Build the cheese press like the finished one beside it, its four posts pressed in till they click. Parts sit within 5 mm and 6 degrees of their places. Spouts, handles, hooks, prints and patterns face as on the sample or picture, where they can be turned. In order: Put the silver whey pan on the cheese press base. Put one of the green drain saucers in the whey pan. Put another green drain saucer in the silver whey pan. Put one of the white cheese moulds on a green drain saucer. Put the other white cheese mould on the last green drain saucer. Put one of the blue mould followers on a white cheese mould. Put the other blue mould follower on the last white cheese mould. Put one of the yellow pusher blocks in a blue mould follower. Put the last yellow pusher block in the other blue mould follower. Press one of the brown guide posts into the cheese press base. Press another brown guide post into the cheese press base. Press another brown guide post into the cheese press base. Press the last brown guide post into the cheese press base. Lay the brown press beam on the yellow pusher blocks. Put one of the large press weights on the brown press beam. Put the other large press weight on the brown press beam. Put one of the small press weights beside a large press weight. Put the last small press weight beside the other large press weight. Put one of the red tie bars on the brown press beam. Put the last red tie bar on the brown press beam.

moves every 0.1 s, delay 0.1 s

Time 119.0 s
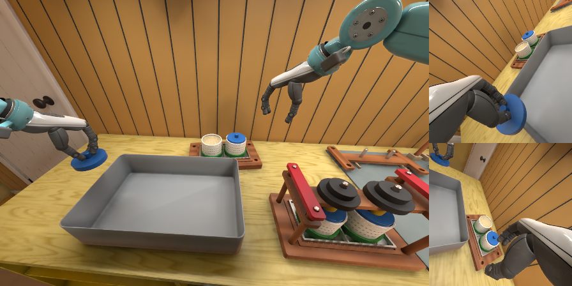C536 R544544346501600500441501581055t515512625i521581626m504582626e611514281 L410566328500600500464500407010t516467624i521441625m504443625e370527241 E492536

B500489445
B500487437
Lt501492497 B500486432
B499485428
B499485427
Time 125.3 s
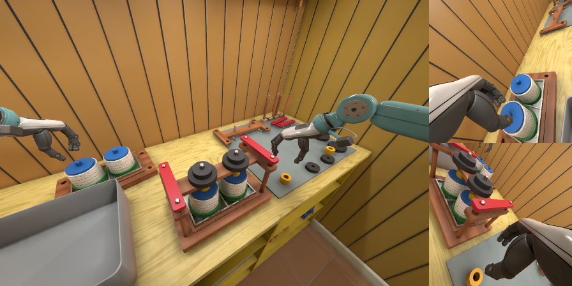C536 R563586346500600500420500560055t515512625i521581626m504582626e623536274 L388569334499600502500502400033t515477624i521429625m504428625e369529239 E492536

R515533500500493500500 L519474481
R511522500500495500500 L513482487499500500500
R505511500 L507491493
R501503501
hold
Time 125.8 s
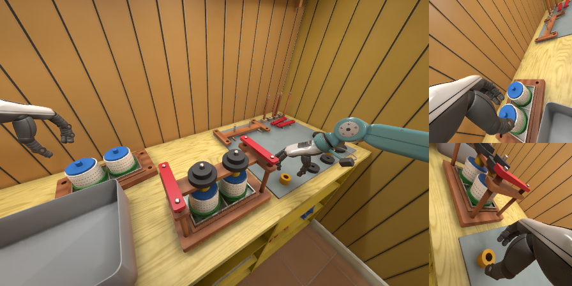C536 R570602346500600500414500550055t515512625i521581626m504582626e624541274 L397558326499600501501501400044t515482624i521423625m504423625e369525235 E492536

hold
hold
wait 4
R499509500
R499518500
R500521500
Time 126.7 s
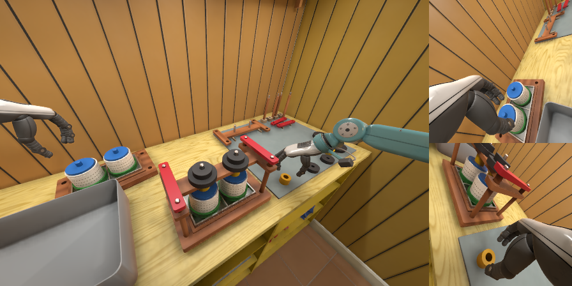C536 R569603346500600500414500551055t515512625i521581626m504582626e624541274 L397558326500600501501501400044t515482624i521423625m504423625e369525236 E492536

R500519500501500500500t500505500i500497500m500497500
R500516500t500507500i500495500m500495500
R500513499i500495500m500495500
R500508500t500505500i500495500m500495500
Rt500504500i500495500m500494500
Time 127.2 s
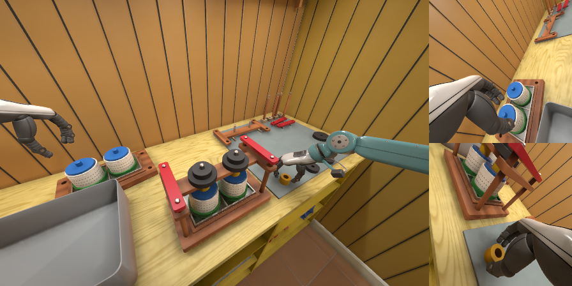C536 R569612346500600500414500551045t515518625i521577626m504578626e623544275 L397558325500600501501501400044t515482624i521423625m504423625e369525236 E492536

Rt500504500i500494500m500494500
Rt500504500i500494500m500494500
Rt500504500i500494500m500494500
Rt500500499i500499500m500494500
Rt500504499i500498499m500499499
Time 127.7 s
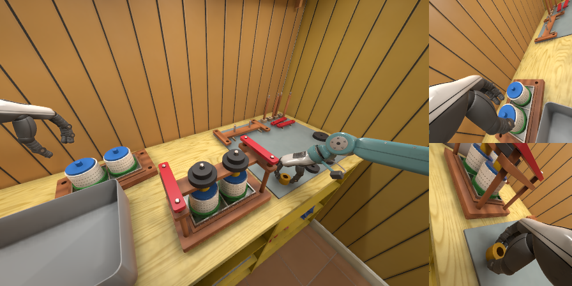C536 R569613346500600500414500551033t515522625i521570626m504570626e623544276 L397558325500600501501501400044t515482624i521423625m504423625e369525236 E492536

Rt500509498i500496499m500499499
Rt501512498i500494499
Rt501510498m500497499
Ri499493499
Ri499493498
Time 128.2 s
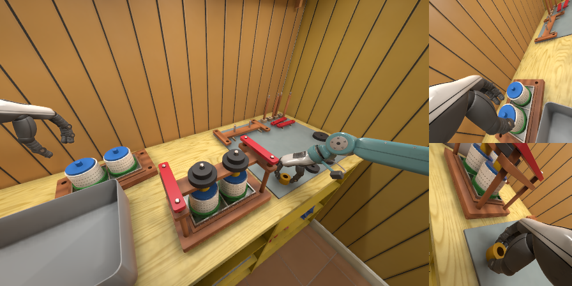C536 R569613346500600500414500551031t515523624i521569626m504570626e623544276 L397558325500600501501501400044t515482624i521423625m504423625e369525236 E492536

Rt501509498
Rt501510498
R500499500
R500493500m501496499
R500486500t501511498e501492498
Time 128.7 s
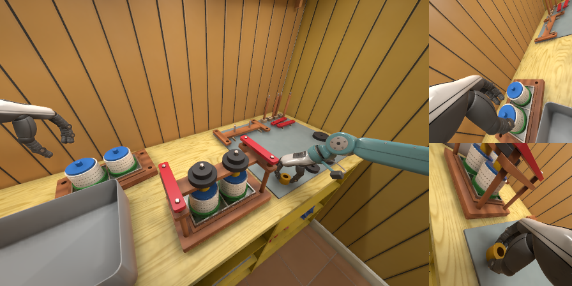C536 R569613346500600500414500551031t515523624i521568625m504569625e623544276 L397558325500600501501501400044t515482624i521423625m504423625e369525236 E492536

R497476500500502500500
R492467499500504500500
R487458499500506500500
R483452500500507500500
R480449500500508500500
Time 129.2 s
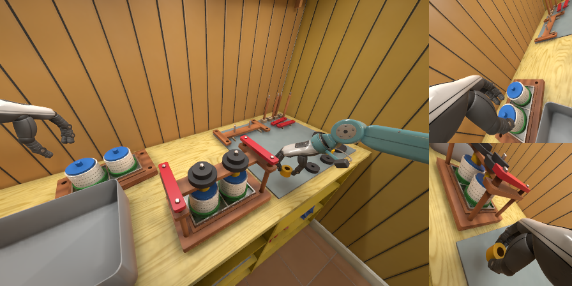C536 R566599346500600500417500555031t515523624i521568625m504569625e624540274 L397558326500600501501501400044t515482624i521423625m504423625e369525236 E492536

R480448500500509500500e495480504 Le500500499
R480448499500509501500e493479505
R480449499499509501500e491477506
R481449500499509500500
R481448500500509500500
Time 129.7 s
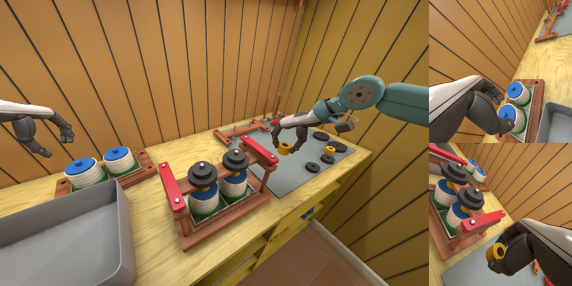C536 R556571345500600500426500568031t515523624i521568625m504569625e621529276 L397557325500600500501500400044t515482624i521423625m504423625e369525235 E492536

R481450499500508500500
R482453500500508500500
R485462500500506500500
R490473500500504500500e489483503
R495486500500503500500
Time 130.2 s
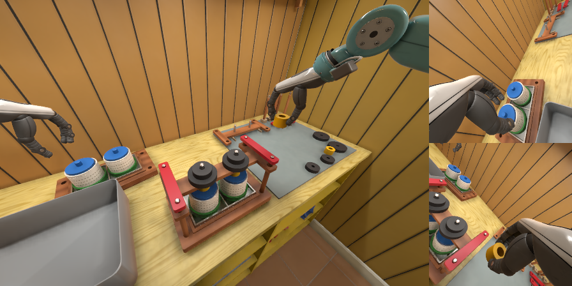C536 R547546345500600500437500578031t515523624i521568625m504569625e613517280 L397557325500600500501500400044t515482624i521423625m504423625e369525235 E492536

hold
hold
hold
hold
hold
B500501504
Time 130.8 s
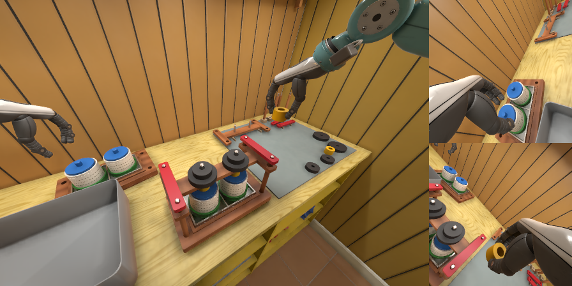C536 R545542345500600500439500579031t515523624i521568625m504569625e612515280 L397557325500600501501501400044t515482624i521423625m504423625e369525235 E492536

B500503516
B499505532
B498508548
B498510559
B498511565
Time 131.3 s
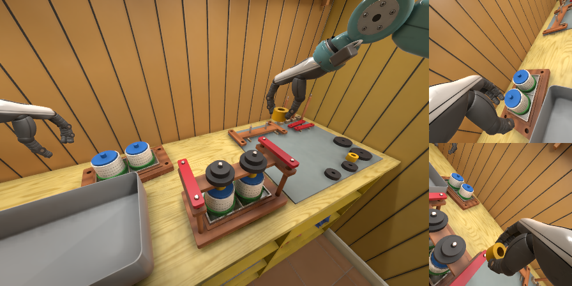C536 R545543345500600500439500579031t515523624i521568625m504569625e614515278 L397557325499600501501501400044t515482624i521423625m504423625e370525239 E492536

B498511565
B498510561
B498508553
B498506540
B499504524
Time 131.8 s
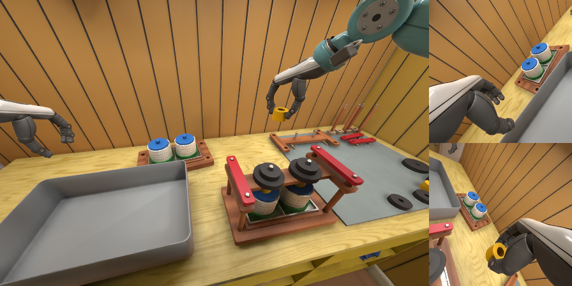C536 R545542345500600500439500579031t515523624i521568625m504569625e614515279 L397558325500600501501501400044t515482624i521423625m504423625e370525238 E492536

B500502511
B501502512
B501504526
B501507543
B501509556
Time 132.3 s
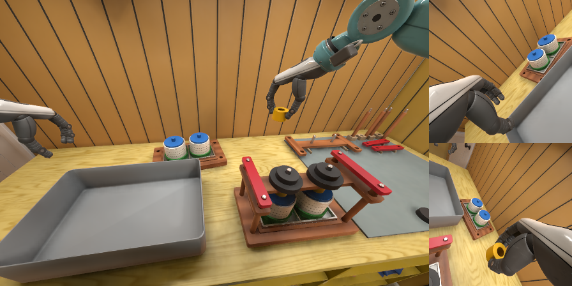C536 R545543345500600500439500579031t515523624i521568625m504569625e613515278 L397557325499600500501500400044t515482624i521423625m504423625e369525238 E492536

B502511563
B502511565
B502511563
B502509556
B501507545
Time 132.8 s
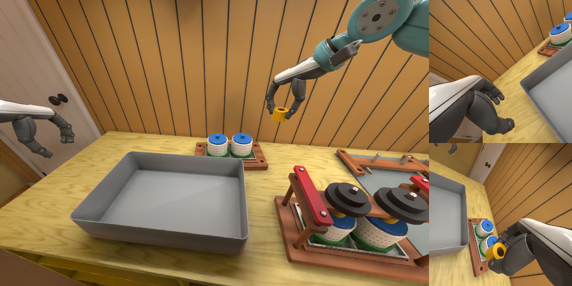C536 R545542345500600500439500579031t515523624i521568625m504569625e614515278 L397558325500600501501501400044t515482624i521423625m504423625e370525238 E492536

B501505530
B500502513
hold
hold
hold
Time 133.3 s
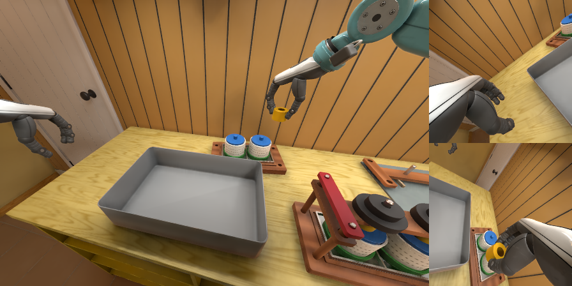C536 R545542345500600500439500579031t515523624i521568625m504569625e612515280 L397557325500600501501501400044t515482624i521423625m504423625e369525235 E492536

hold
R495507508
R490516517
R484525526
R479530533501500500500
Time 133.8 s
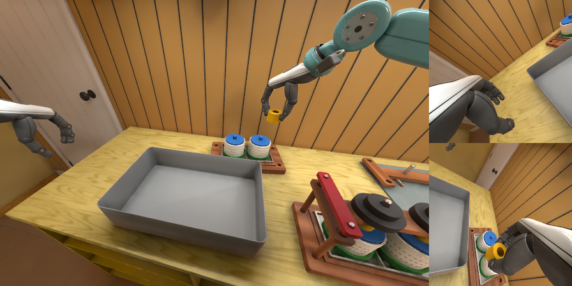C536 R542547350500600500439500579031t515523624i521568625m504569625e610515283 L397557325500600501501501400044t515482624i521423625m504423625e369525235 E492536

R477533536
R477534536501501500500t502511498m499496498e473507524
R478534536e471508523
R478533537
R478533536502500501500
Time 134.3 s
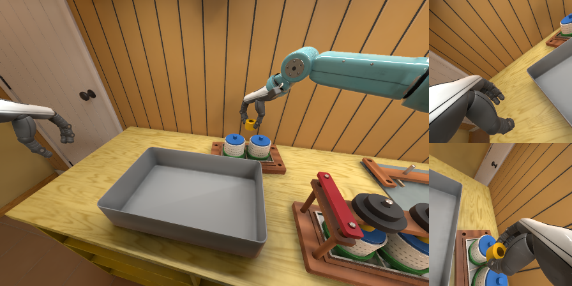C536 R530564369500600500440500580031t516523624i521568625m503569625e596519296 L397557325499600501501501400044t515482624i521423625m504423625e369525235 E492536

R478531534
R483525527
R488517519
R494508510
hold
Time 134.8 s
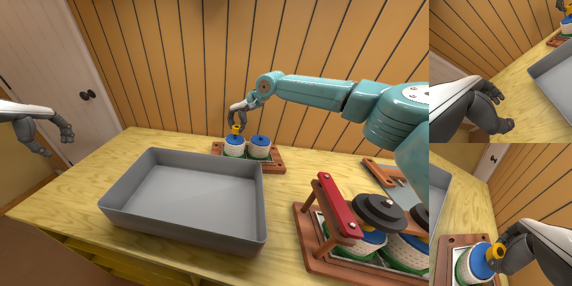C536 R521577383499600501440499580031t516523624i521568625m503569625e581528306 L397557325500600501501501400044t515482624i521423625m504423625e369525235 E492536

hold
hold
Rt500511498m501497499
hold
R500500500
hold
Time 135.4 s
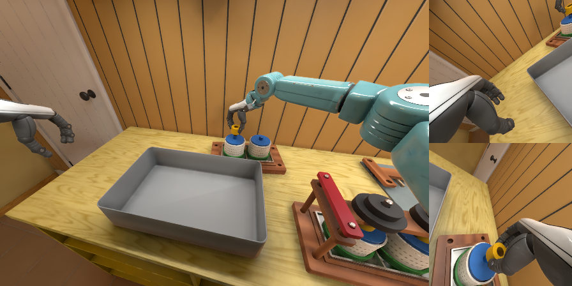C536 R521578383499600502440498580031t515523624i521568625m504569625e580529306 L397557325500600501501501400044t515482624i521423625m504423625e369525235 E492536

hold
hold
hold
R501500500
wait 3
R500505500
R499510500
